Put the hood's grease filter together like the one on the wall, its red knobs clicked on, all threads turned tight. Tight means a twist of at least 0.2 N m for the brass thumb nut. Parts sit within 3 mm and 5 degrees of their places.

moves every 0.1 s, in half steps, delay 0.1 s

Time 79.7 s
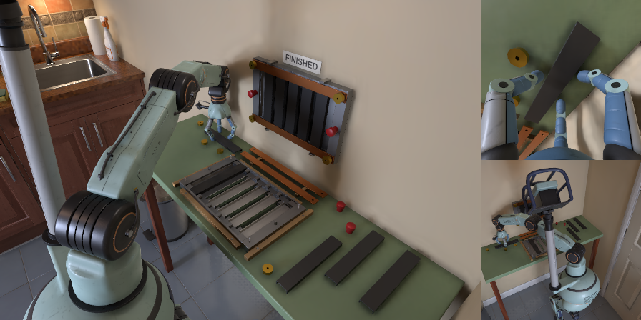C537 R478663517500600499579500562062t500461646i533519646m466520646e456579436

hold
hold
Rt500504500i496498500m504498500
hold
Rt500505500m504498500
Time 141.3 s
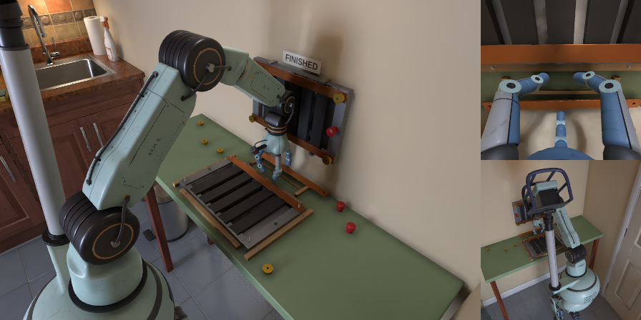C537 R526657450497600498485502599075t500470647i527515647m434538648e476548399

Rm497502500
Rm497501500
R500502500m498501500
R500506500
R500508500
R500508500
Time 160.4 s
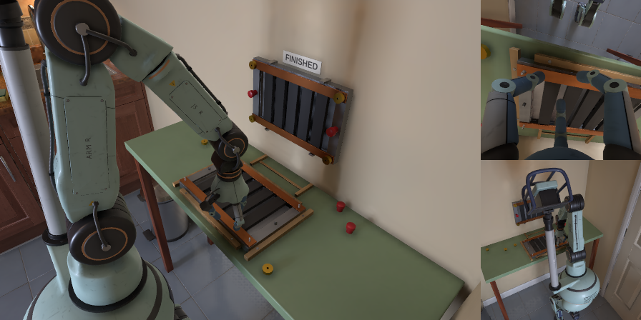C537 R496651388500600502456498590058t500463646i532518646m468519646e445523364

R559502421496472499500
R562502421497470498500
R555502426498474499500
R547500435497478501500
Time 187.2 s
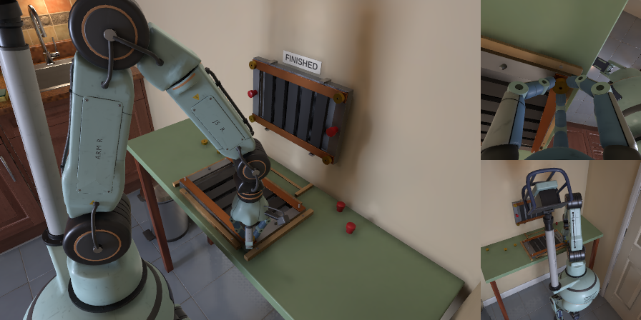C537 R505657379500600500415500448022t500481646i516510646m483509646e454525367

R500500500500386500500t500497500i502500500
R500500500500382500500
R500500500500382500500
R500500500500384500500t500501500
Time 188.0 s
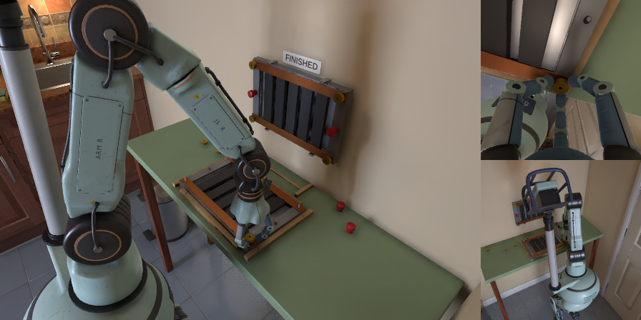C537 R505657379500600500557499418028t500478646i519511647m481511646e453525367

R500500500499380502500
R500500500499384502500
R500500500502380501500
R500500500502380501500
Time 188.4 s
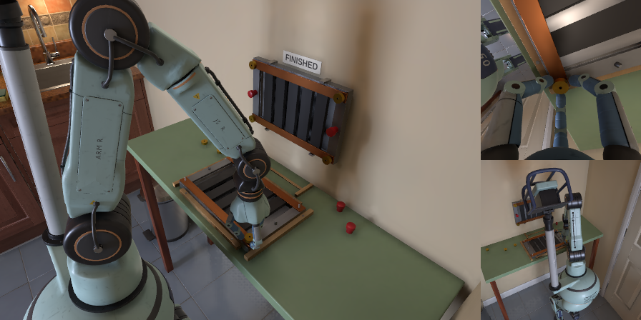C537 R505657379500600499600500492030t500477646i520512647m480511646e453525367

R500500500500380500500
R500500500500382500500
R500500500500380500500
R500500500500380500500
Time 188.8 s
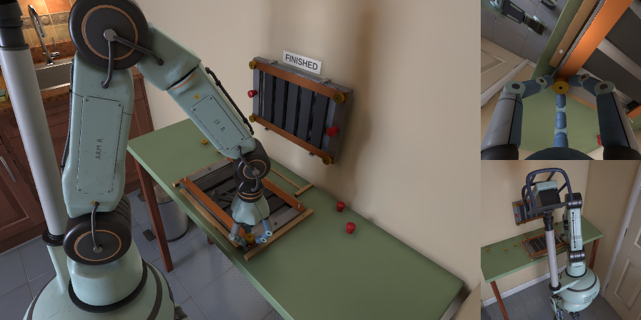C537 R505657379500600500569500573030t500477646i520512647m480511646e453525367

R500500500500384500500
R500500500500384500500
R500500500500380500500
R500500500500382500500
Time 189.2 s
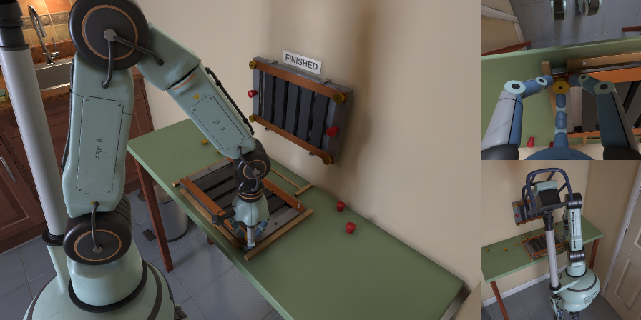C537 R505657379500600500486500599030t500477646i520512647m480511646e453525367

R500500500500380500500
R500500500500384500500
R500500500500384500500
R500500500500390500500
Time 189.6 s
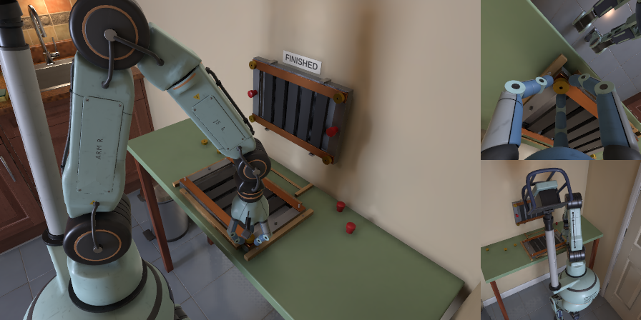C537 R505657379500600500409500542030t500477646i520512647m480511646e454525367

R500500500500430500500
R500500500500476500500
hold
hold
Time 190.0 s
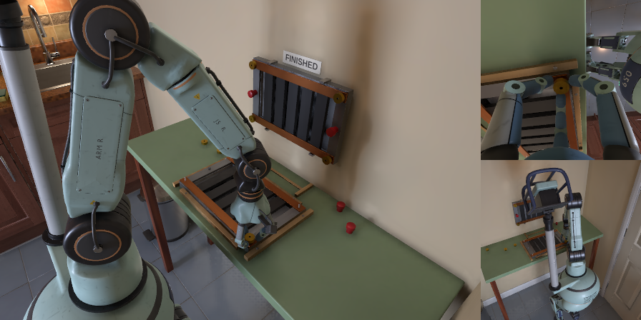C537 R505657379500600500400500501030t500477646i520512647m480511646e454525367

Rt500504500i496497500m504498500
hold
R500500500500502500500i496497500m504498500
R500500500500510500500t500504501i499500500m504498500
R500500500500552500500t500501500i496498499m502498499
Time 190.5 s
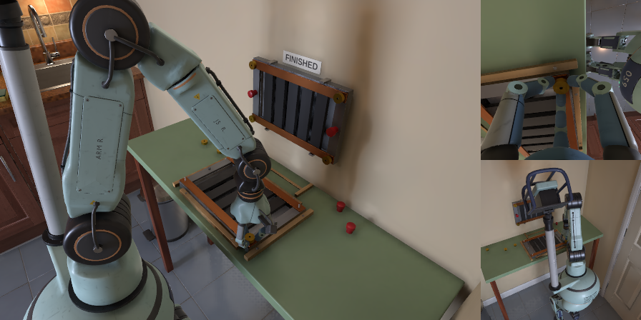C537 R505657379500600500400500501024t500480646i518510647m483510647e454525367

R500500500500594500500t500506497i490495495m508495495
R500500500498614499500t500510494i484492491m513491492
R500500500498620499500t500512494i482491490m515490491
R500500500501616498500
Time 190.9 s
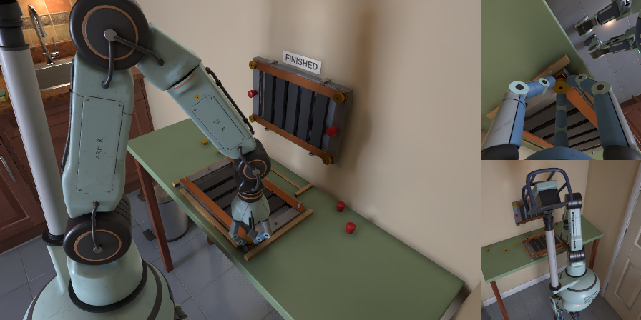C537 R505657379500600499425500566021t500482646i517509646m485510646e454525367

R500498500501620498500
R500498500500618500500i483493492
R502500501500618500500
R500498500500618500500
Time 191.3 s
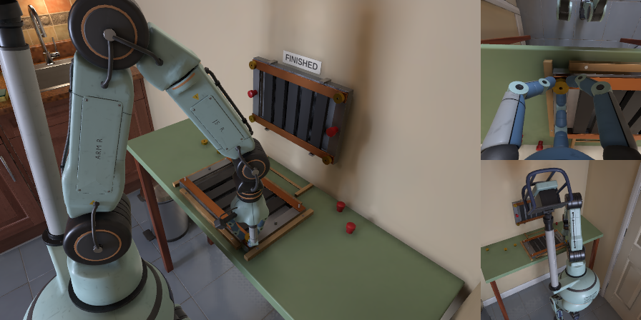C537 R504657379500600500493500600020t500482646i516508646m485509646e453525367

R500498500500622500500
R500500500500618500500
R500498500500618500500
R501498498500618500500
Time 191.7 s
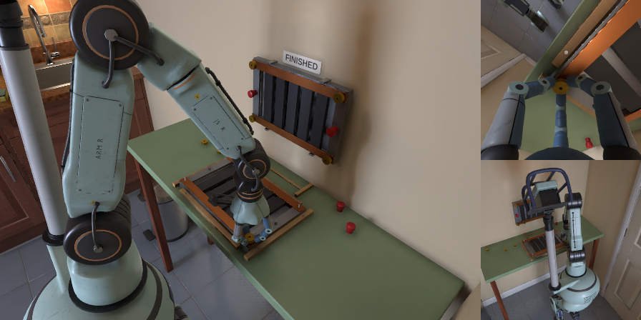C537 R504657379500600499581500559020t500482646i516509646m484509646e454525367

R501498498500618500500
R500498500501618498500
R500498500501616498500
R500498500500618500500
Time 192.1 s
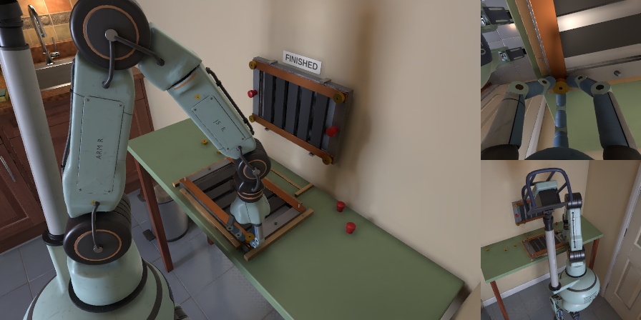C537 R505657379500600500599500485020t500482646i516509646m484509646e454525367

R500498500500618500500
R500498500500618500500
R500498500500620500500
R500498500500618500500
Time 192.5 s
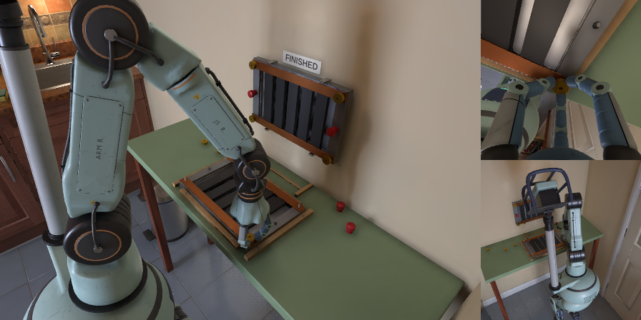C537 R505657379500600500550500413020t500482646i516509646m484509646e454525367

R500498500500618500500
R500498500500616500500
R500498500500618500500
R500498500500618500500m514489492
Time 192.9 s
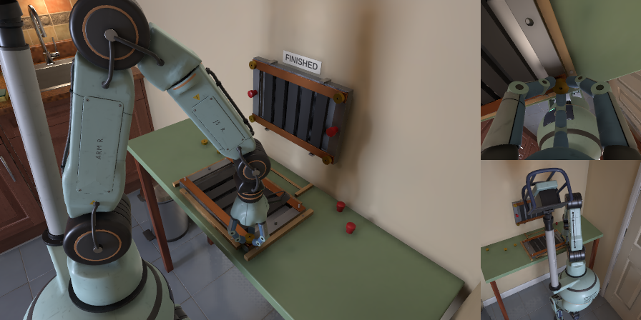C537 R505657379500600500465500406020t500482646i516509646m484509646e454525367

R500498500500612500500
R500498500500572500500
hold
Rt500509495i486495493m513492493
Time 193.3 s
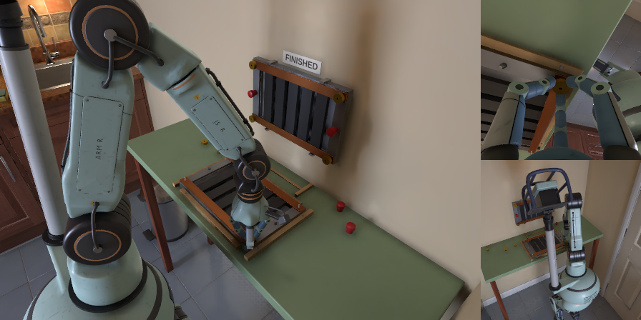C537 R505657379500600500410500456020t500482646i516509646m484509646e454525367

Rt500508497i489496495m510493495
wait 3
R499496502
hold
Rt500509496i488494494m512493494
Rt500510495i486493493m513492493
Rt500511494i485492492m515491492
Rt500506497i492496496m508495496
R500498500500498500500t500500501i500501500m499500500
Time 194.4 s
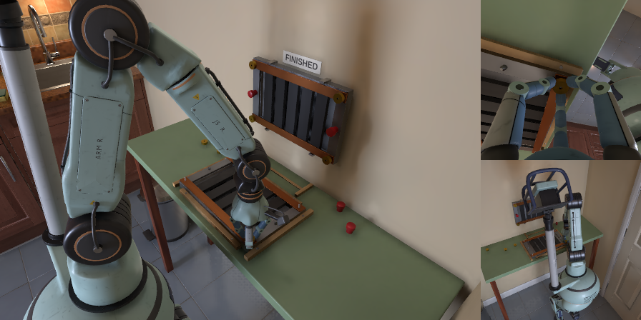C537 R505657379500600500410500456021t500482646i516509647m484509646e453525367

R500498500500470500500t500498500i502501500m498501500
R499498502500424500500t500496500i503502500m497502500
R499500502500394500500
R500500500500382500500
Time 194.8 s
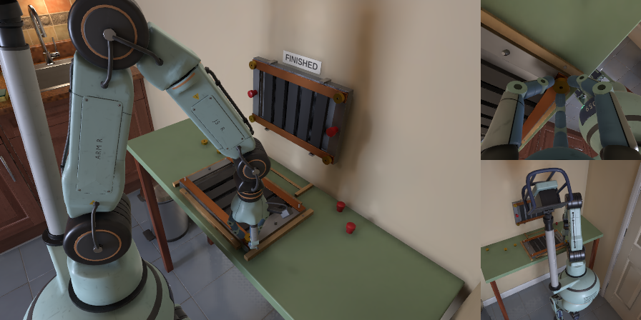C537 R505657379500600500433500426027t500479646i518511647m481510646e453525367

R501500498500382500500
R500500500500382500500
R500502500500382500500
R500500500500382500500
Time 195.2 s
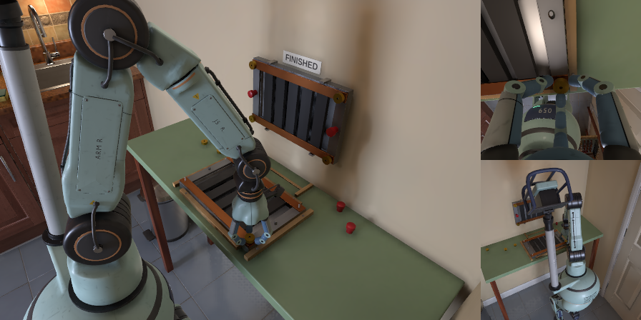C537 R505657379500600500516500401029t500477646i519511647m480511646e453525367

R500500500500384500500
R500500500500384500500
R500500500500382500500
R500500500500380500500
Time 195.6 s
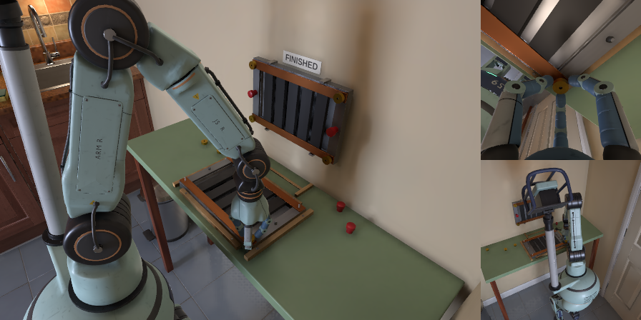C537 R505657379500600500592500460029t500477646i519511647m480511646e453525367

R500500500499382502500
R500500500499384502500
R500500500500382500500
R500500500500380500500
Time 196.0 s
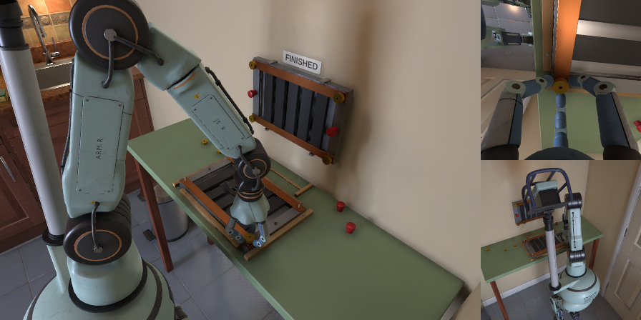C537 R505657379500600500589500546029t500477646i520511647m480511646e453525367

R500500500500380500500
R500500500500384500500
R500500500500384500500
R500500500499384502500
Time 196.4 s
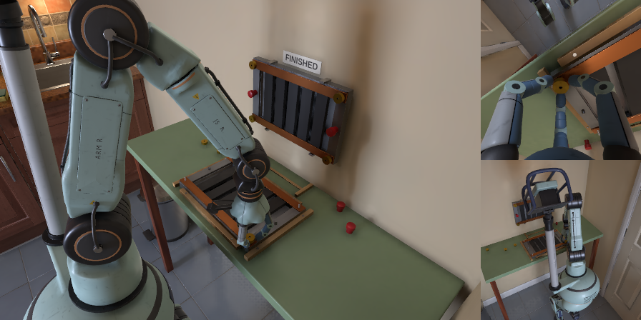C537 R505657379500600500520500598029t500477646i520511647m480511646e453525367

R500500500499382502500
R500500500500382500500
R500500500500382500500
R500500500500380500500
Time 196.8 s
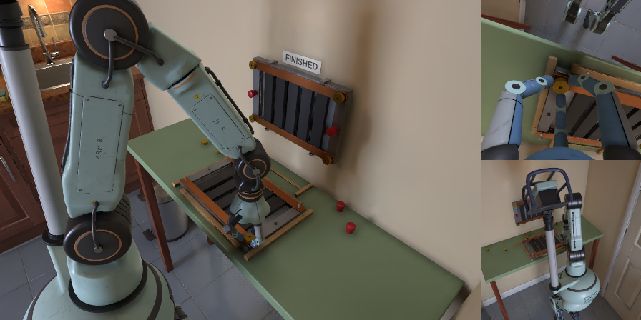C537 R505657379500600500436500577029t500477646i520511647m480511646e453525367

R500500500500384500500
R500500500500382500500
R500500500500406500500
R500500500500456500500
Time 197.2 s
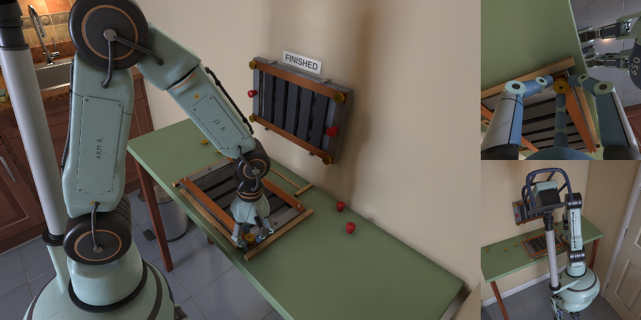C537 R505657379500600500400500506029t500477646i520511647m480511646e453525367

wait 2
R500500500500500500500
hold
Rt500504500i495497500m504498500
R500500500500502500500
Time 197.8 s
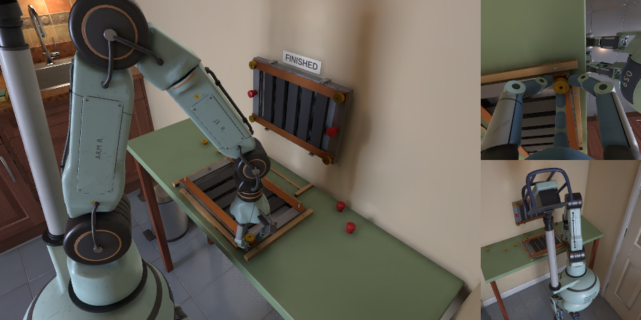C537 R505657379500600500400500501029t500477646i519511647m480511646e453525367

Rt500504500m504498500
R500500500500502500500t500499500i499499499m504498500
R500500500500528500500t500504498i493496496m506497497
R500500500500574500500t500509496i487493493m511494494
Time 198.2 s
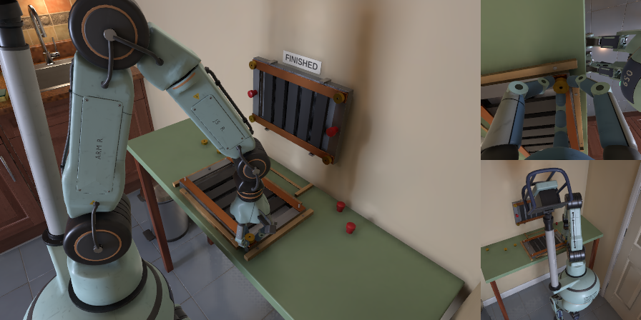C537 R505657379500600500400500505024t500480647i517510647m483510647e453525367

R500500500500608500500t500510496m511493494
R500500500500616500500i486494494m511493494
R500500500500616500500t500511495i485493492m512492493
R500498500500616500500t500512495i483492492m514491492
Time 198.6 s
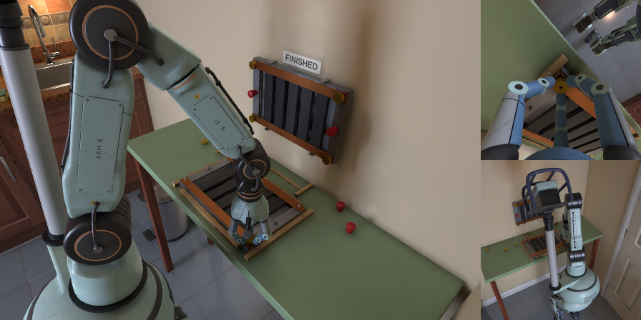C537 R505657379500600500426500567021t500481646i516508646m485509646e453525367

R500498500500620500500i483492491m514490491
R500500500500618500500
R500500500500616500500t500512494
R500498500500616500500
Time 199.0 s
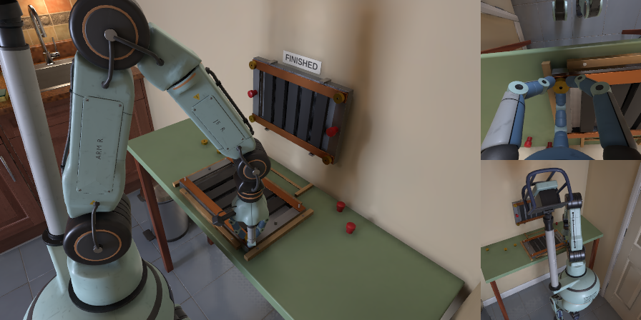C537 R505657379500600500516500599020t500481646i516508646m484509646e454525367

R500498500500618500500
R500498500500618500500
R500498500500618500500
R500498500498616499500
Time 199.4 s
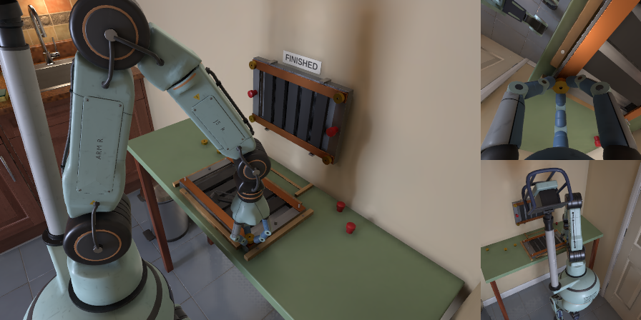C537 R505657379500600500587500550020t500481646i516508646m484509646e454525367

R500498500498618499500
R500498500501620498500
R500498500501618498500
R500498500500616500500
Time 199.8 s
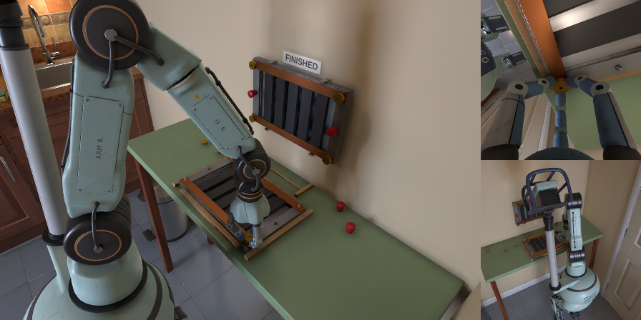C537 R505657379500600500593500464020t500481646i516508646m484509646e453525367

R500498500500620500500
R500498500500618500500
R500498500500618500500
R500498500500618500500
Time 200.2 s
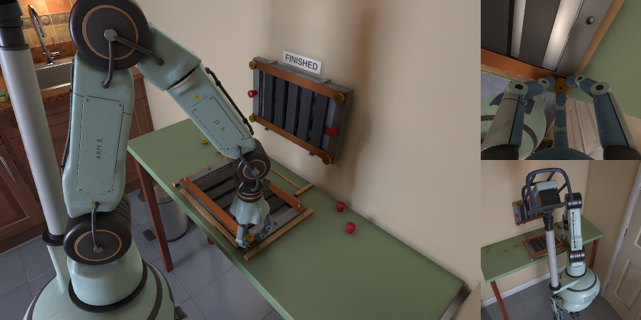C537 R505657379500600500530500405020t500481646i516509646m484509646e454525367

R500498500500618500500
R500498500500618500500
R500498500498618499500
R500498500498618499500
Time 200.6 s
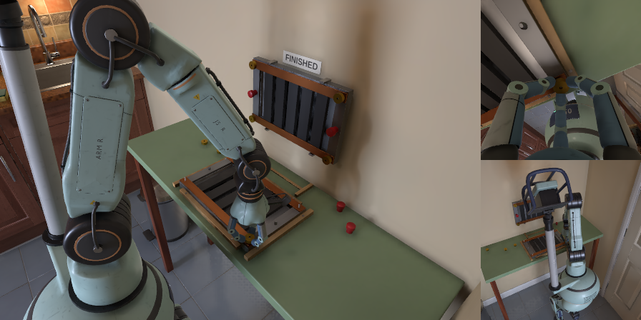C537 R505657379500600500455500411020t500481646i516509646m484509646e454525367

R500498500500590500500
R500498500500548500500
Rt500510496i485494493m512492493
Rt500508497i488495495m510493495
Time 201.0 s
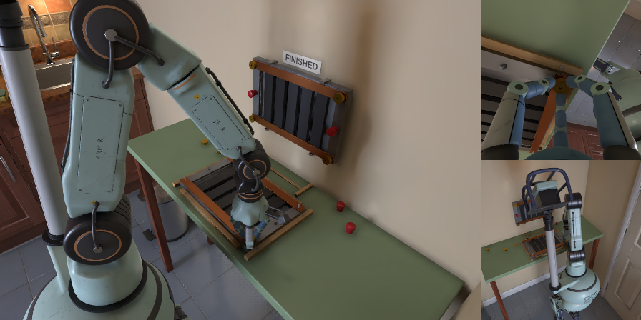C537 R505657379500600499410500456020t500481646i516509646m484509646e454525367

hold
R500498500500498500500t500504498i494497497m505496497
R500500500500496500500t500500499i500499500m501500500
R500500500500470500500t500498500i502501500m499501500
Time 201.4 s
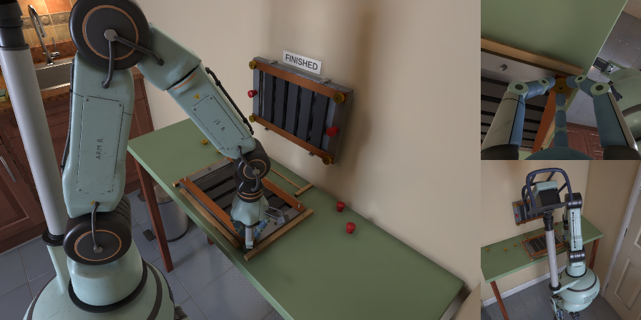C537 R505657379500600499411500455022t500481646i516509647m483509646e454525367

R500500500500424500500t500498500i502501500m498501500
R500500500502392501500t500498500
R500500500502384501500t500499500
R500500500500382500500
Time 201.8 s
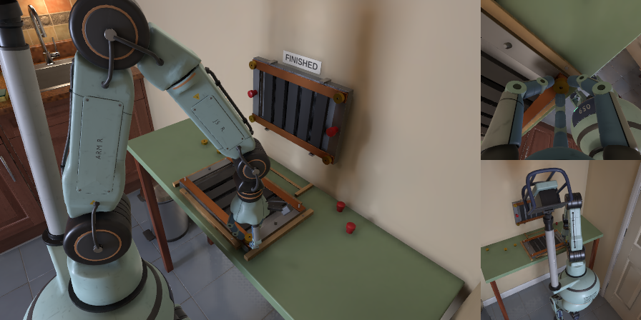C537 R505657379500600500442500418026t500479646i518511647m481510647e454525367

R500500500500382500500i502501500m499501500
R500500500500380500500
R500500500500382500500
R500500500500380500500t500499501
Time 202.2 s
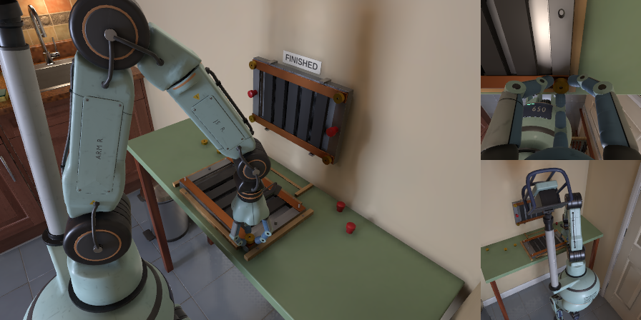C537 R505657379500600500527500404028t500478646i519511647m481510647e454525367

R500500500500382500500
R500500500500380500500m500501500
R500500500500380500500
R500500500499380502500
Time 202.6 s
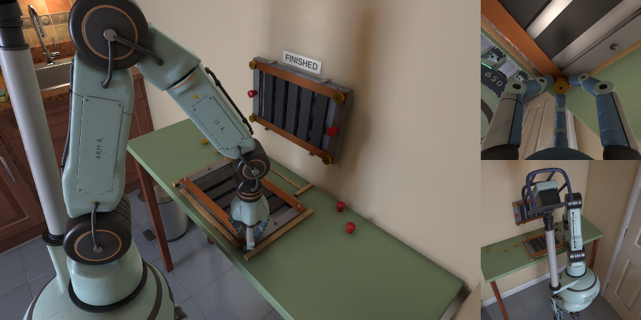C537 R505657379500600500592500461030t500477647i520512647m480511647e453525367

R500500500499380502500
R500500500500382500500
R500500500500382500500
R500500500500382500500
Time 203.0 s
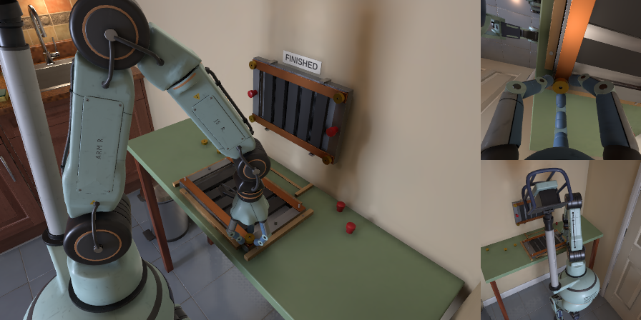C537 R505657379500600500588500548030t500477647i520512647m481512647e453525367

R500500500500380500500
R500500500499380502500
R500500500499380502500
R500500500500380500500
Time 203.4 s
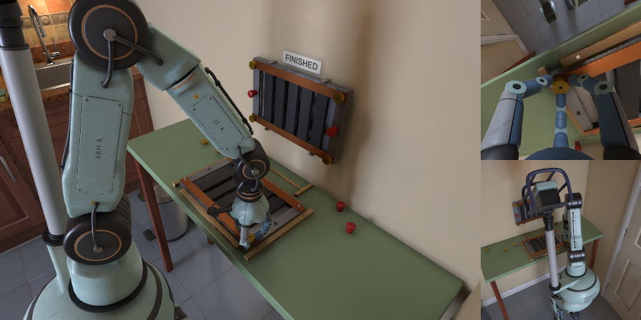C537 R505657379500600500518500598030t500477647i520512647m481512647e453525367

R500500500500382500500
R500500500500380500500
R500500500500380500500
R500500500500382500500
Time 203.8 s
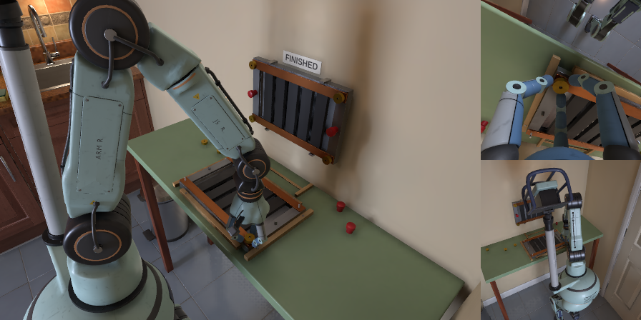C537 R505657379500600500434500575030t500477647i520512647m481512647e453525367

R500500500500382500500
R500500500500410500500
R500500500500458500500
R500500500500488500500
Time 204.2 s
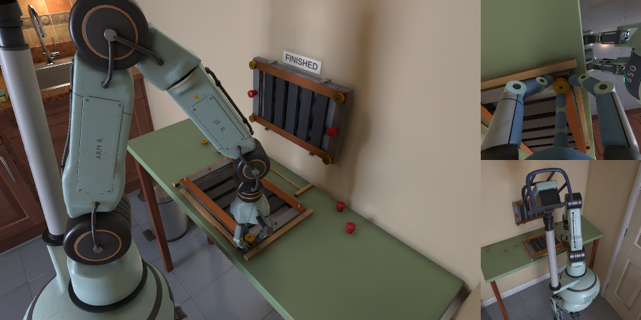C537 R505657379500600500400500504030t500477647i520512647m481512647e453525367

hold
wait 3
R501502498
hold
hold
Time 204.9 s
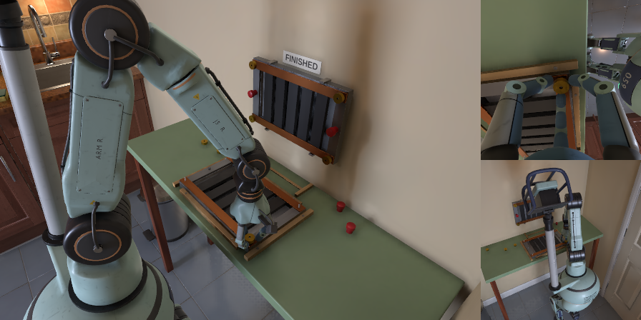C537 R505657379500600500400500499030t500477647i520512647m481512647e454525367

hold
Rt500506500i495497500m504497500
R500500500500502500500
Rt500506500i495497500m504497500
R500500500500510500500t500502499i498499499m502499499
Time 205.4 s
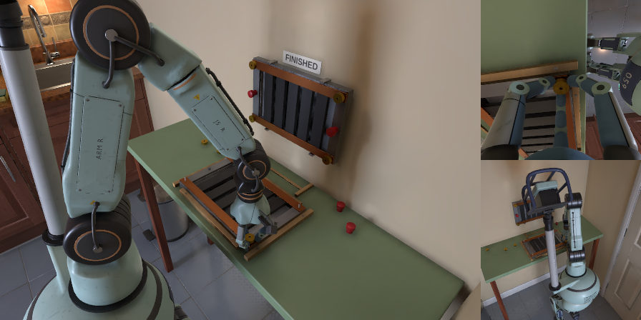C537 R505657379500600500400500500023t500481647i517510648m482510647e454525367

R500500500500550500500t500506497i492495496m508495496
R500500500500594500500t500511494i486492492m514492492
R500500500500614500500t500514493i482491490m517489490
R500500500500616500500m516489491
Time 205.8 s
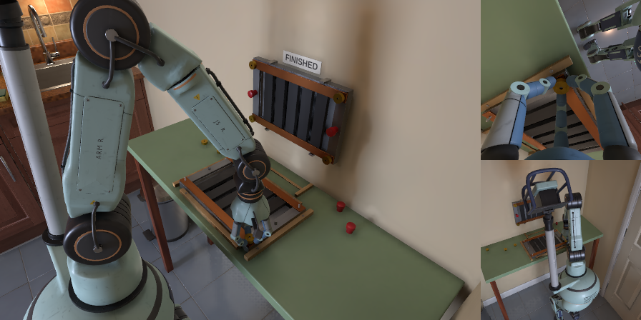C537 R505657379500600500411500545021t500483646i517509647m484511646e454525367

R500498500500618500500
R500498500500618500500m515489492
R500498500500620500500
R500498500500620500500
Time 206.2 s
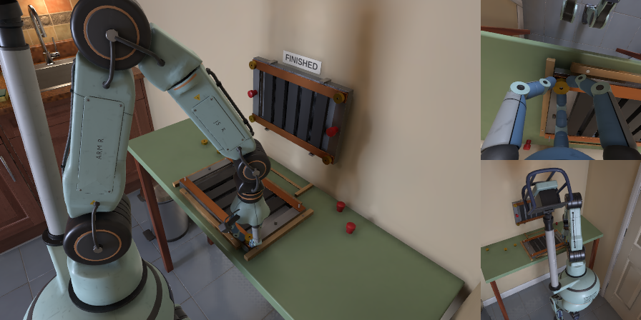C537 R505657379500600500489500599020t500483646i516509647m484510646e454525367

R500498500500618500500
R500498500500618500500
R500498500500618500500
R500498500500618500500
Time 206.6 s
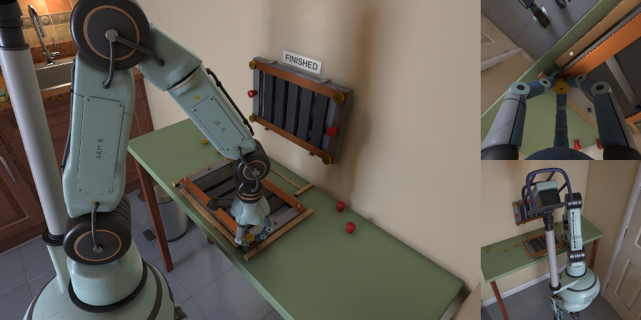C537 R505657379500600500571500570020t500483646i516509647m484510646e454525367

R502498501500616500500
R502498501500618500500m514488491
R500498500500618500500
R500498500500618500500
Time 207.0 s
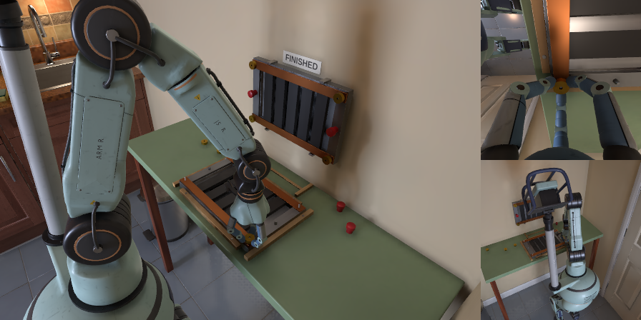C537 R505657379500600500600500501020t500482646i516509646m484510646e454525367

R500498500498616499500
R500498500498618499500
R500498500501618498500
R500498500501616498500
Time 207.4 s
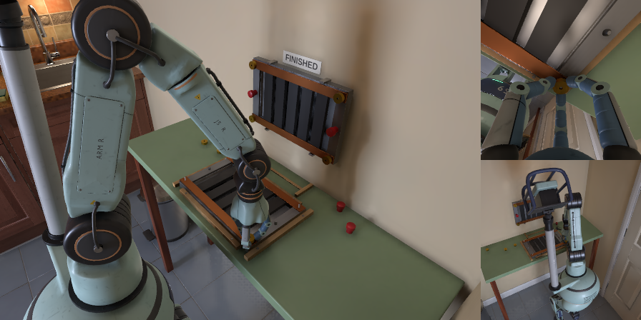C537 R505657379500600500556500417020t500482646i516509646m484509646e454525367

R500498500500618500500
R500498500500610500500
R501498498500570500500
R500498500500524500500
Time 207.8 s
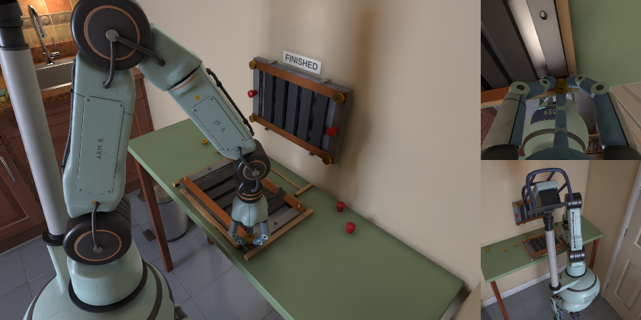C537 R505657379500600500485500401020t500482646i516508646m484509646e454525367

Ri483493491
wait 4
R501496498
hold
hold
